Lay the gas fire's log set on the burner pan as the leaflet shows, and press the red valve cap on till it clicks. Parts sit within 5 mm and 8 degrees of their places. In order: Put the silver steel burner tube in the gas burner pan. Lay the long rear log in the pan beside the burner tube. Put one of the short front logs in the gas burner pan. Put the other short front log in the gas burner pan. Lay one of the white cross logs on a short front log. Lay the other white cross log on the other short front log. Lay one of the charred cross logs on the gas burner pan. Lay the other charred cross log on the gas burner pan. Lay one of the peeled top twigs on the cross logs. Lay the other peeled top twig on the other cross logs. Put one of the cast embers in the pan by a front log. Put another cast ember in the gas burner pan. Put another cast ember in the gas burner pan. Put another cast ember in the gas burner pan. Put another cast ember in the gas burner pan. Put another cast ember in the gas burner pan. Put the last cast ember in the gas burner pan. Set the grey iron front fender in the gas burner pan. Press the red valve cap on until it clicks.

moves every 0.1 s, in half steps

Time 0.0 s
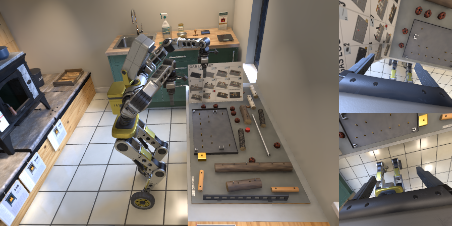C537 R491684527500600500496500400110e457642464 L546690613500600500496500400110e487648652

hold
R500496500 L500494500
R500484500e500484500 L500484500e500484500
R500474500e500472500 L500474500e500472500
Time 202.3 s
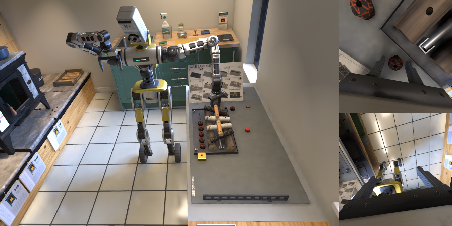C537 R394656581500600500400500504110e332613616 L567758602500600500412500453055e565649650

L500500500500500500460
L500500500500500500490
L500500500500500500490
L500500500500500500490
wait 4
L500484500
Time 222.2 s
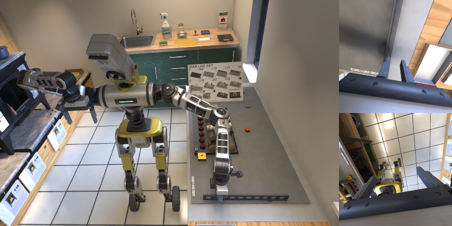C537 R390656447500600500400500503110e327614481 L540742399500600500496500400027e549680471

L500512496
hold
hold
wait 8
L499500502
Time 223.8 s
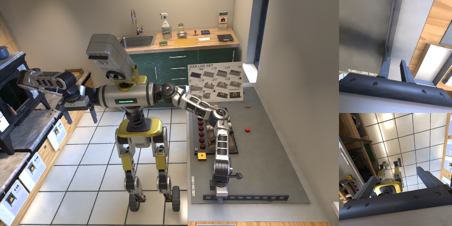C537 R390656447500600500400500503110e327614481 L540743399500600499496499400027e549680470

L532500506
L560500513
L586500519500502500500
L602500522
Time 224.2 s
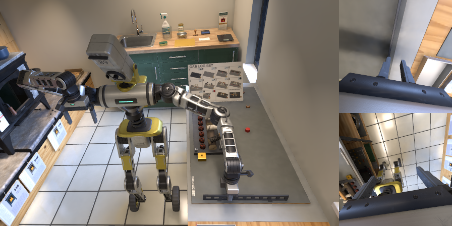C537 R390656447500600500400500503110e327614481 L552743401500600499495499400027e551679473

L603502520
L587510517500502500500
L565524513
L536542508
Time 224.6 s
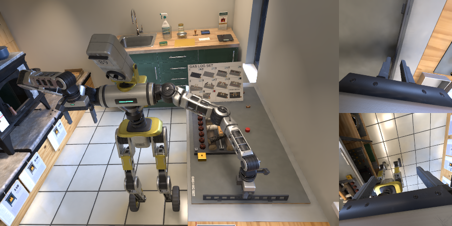C537 R390656447500600500400500503110e327614481 L572747406499600500494499400027e551679474

L514552502
L503542499
L500526500
L500512500
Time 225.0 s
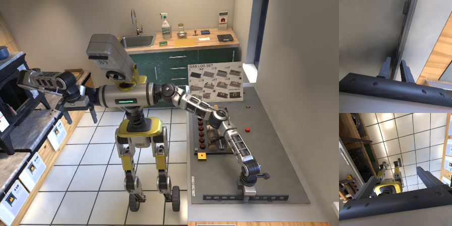C537 R390656447500600500400500503110e327614481 L572754406499600500494500400027e549682472

hold
hold
L500500500
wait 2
L500500500500500500473
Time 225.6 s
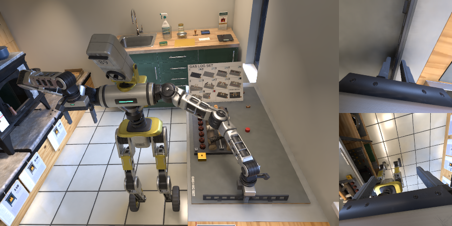C537 R390656447500600500400500503110e327614481 L572755406500600499494499400027e549683472

hold
hold
hold
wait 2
L500486500
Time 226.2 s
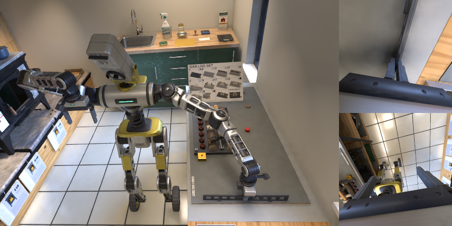C537 R390656447500600500400500503110e327614481 L572755406500600500495500400006e549683472

L499472502
L492462507500506500500
L484462515500514500500e521474526
L476472522499524502500
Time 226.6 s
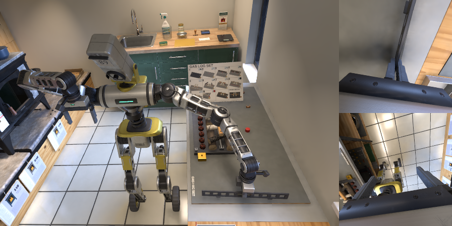C537 R390656447500600500400500503110e327613481 L571749407500600500489500401006e552679475

L468482529499532502500
L464490534500536500500
L464488534500536500500
L463488536500536500500
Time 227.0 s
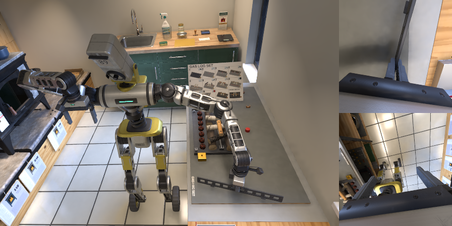C537 R390656447500600500400500503110e327613481 L564747414500600499464499407006e556675484

L461488535502536501500
L464488534502536501500
L464488534500536500500
L464488534500536500500
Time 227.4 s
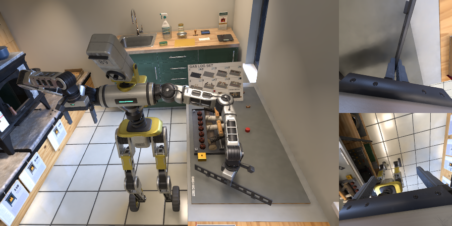C537 R390656447500600500400500503110e327613481 L556745421500600500440500420006e559671491

L464488534502536501500
L464488534502536501500
L464488534500536500500
L462488533500536500500
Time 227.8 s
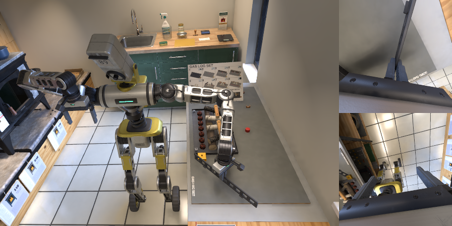C537 R390656447500600500400500503110e327613481 L548743428500600500421500439006e560667496

L464490534500536500500
L464490534502536501500
L464488534502536501500
L462488533499536502500
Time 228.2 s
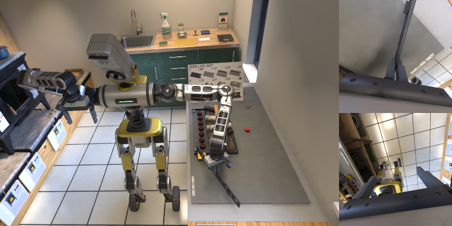C537 R390656447500600500400500503110e327613481 L540741435500600501407500463006e561663500

L464488534500536500500
L463490536502536501500
L465490532502534501500
L469490527500530500500
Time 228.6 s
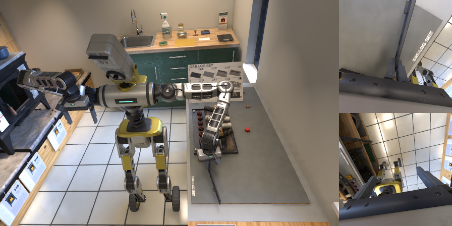C537 R390656447500600500400500503110e327613481 L532740442500600501401500489006e561660503

L475490524500524500500
L482492518500516500500
L489494510500510500500
hold
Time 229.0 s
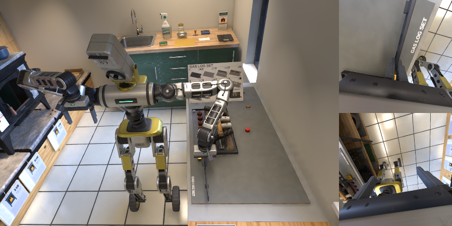C537 R390656447500600500400500503110e327613481 L528739446500600500400500503006e561658505

hold
hold
B497500500
B489500500
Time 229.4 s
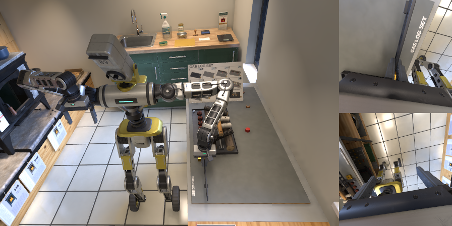C537 R390656447500600500400500503110e327613481 L528739446500600501400500503006e561658505

B478500500
B466500499
B456500499
B447500499
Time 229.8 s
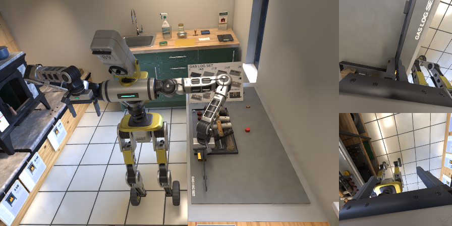C537 R390656463500600500400500504110e327613494 L529739462500600501400500504006e562658518

B440500499
B436500499
B433500499
B433500498
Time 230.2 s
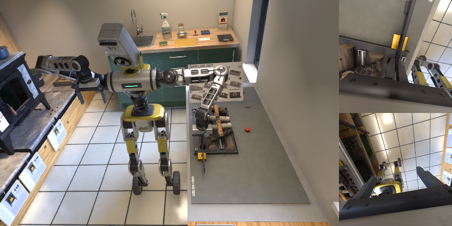C537 R391656491500600500400500504110e328613521 L529739489500600500400500504006e563658544

B435500498
B439500499
B445500499
B453500499
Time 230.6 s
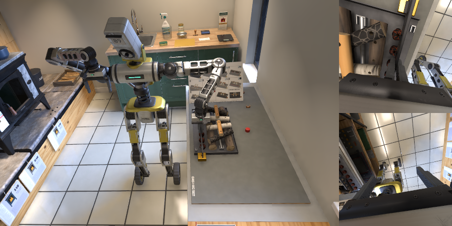C537 R392656517500600500400500504110e329613548 L530739514500600500400500504006e564658570

B462500499
B473500500
B484500500
hold
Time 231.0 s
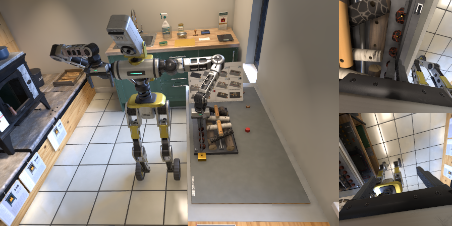C537 R392656528500600500400500504110e330613561 L531739525500600500400500504006e564658583

hold
hold
hold
hold
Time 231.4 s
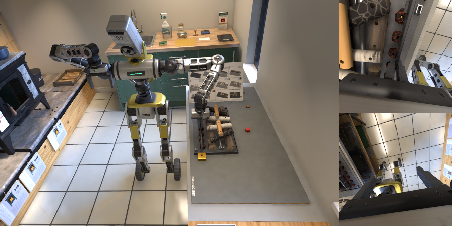C537 R392656527500600500400500504110e330613561 L530739524500600500400500504006e564658582

hold
hold
L496500509
L488506521
L479516539
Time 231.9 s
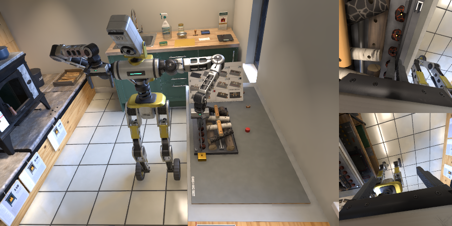C537 R392656527500600500400500504110e330613561 L529740526500600500400500504006e564657583

L472522551
L471522553
L474518545502498501500
L483512532
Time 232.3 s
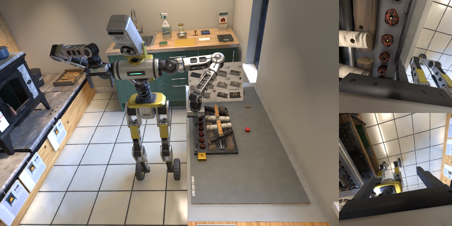C537 R392656527500600500400500504110e330613561 L524745536500600500400500504006e564655585

L491506520
L496502509
hold
hold
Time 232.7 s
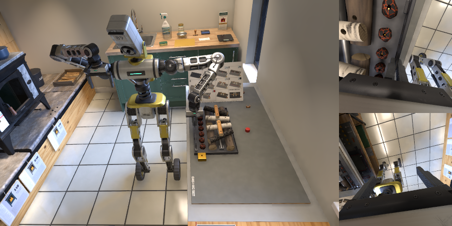C537 R392656527500600500400500504110e330613561 L522746539500600501400500503006e564655585

hold
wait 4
L500494500503500499500
L501492498
L498496499503502499500
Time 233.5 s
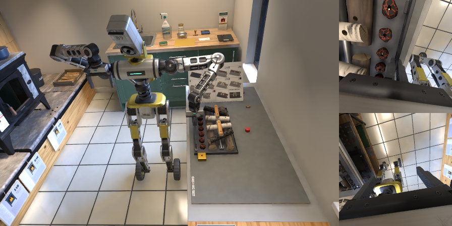C537 R392656527500600500400500504110e330613561 L523746538500600502400500504006e564655585

L495504502
L496508503
L499506502
L502502501
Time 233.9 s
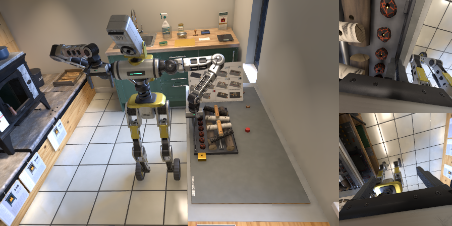C537 R392656527500600500400500504110e330613561 L522748539500600502400500504006e564657584

L504500500
L506500501
L504502500
L504506497503498499500
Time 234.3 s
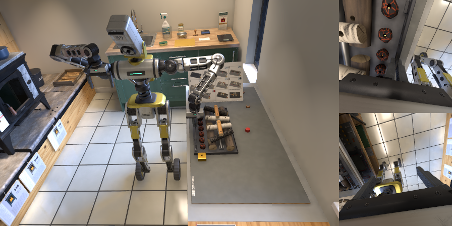C537 R392656527500600500400500504110e330613561 L523749539500600502400500504006e564656584

L500510496
L498508495
L495504497
L493500497
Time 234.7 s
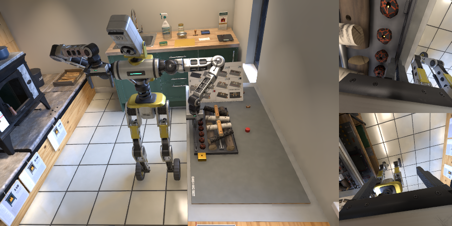C537 R392656527500600500400500504110e330613561 L523751538501600504400501503006e564659582

L495500497
L496504498497502501500
L500508500495500502500
L502510501
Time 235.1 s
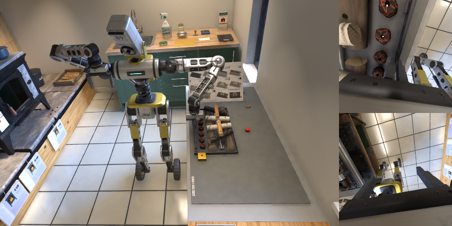C537 R392656527500600500400500504110e330613561 L522752538500600501400500504006e564659582

L501508503497500501500
L499504502498500499500
hold
hold
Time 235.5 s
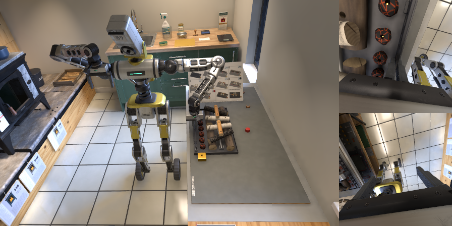C537 R392656527500600500400500504110e330613561 L523754538500600500400500504006e564659582

L500500500500502500512
hold
L500500500500500500500
hold
hold
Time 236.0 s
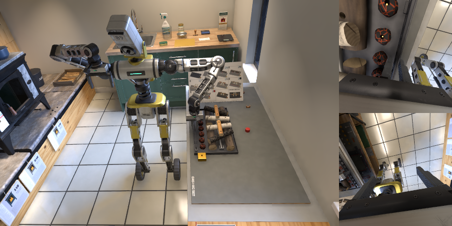C537 R392656527500600500400500504110e330613561 L523754538500600500400500504018e564659582

hold
L499484502
L499466502
L500436500
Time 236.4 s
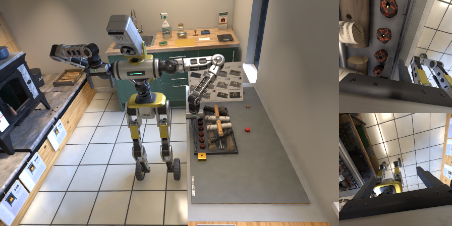C537 R392656527500600500400500504110e330613561 L522749539500600500400500504018e564657583

L501412498
L512404499
L530414497500502500506
L565442493500506500500e487458551
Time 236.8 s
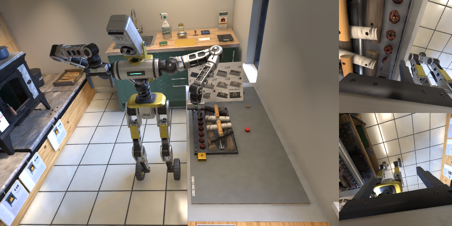C537 R392656527500600500400500504110e330613561 L527730538501600500400501505024e563646592

L596470488500508500505
L615490486502510501500
L624498486500512500505
L626500487500512500500
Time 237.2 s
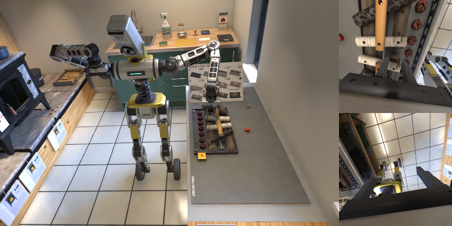C537 R392656527500600500400500504110e330613561 L552728535500600500401500513033e560641599

L626500487500510500505
L626500487500510500500
L627500485498512499505
L626500487499512497500
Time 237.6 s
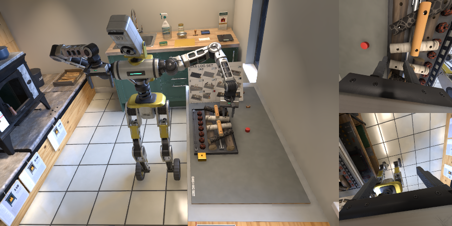C537 R392656527500600500400500504110e330613561 L578728533499600500402500520043e561643597

L624500486501512498505
L620502486501512498500
L610506488501510498500
L585524489501508498500
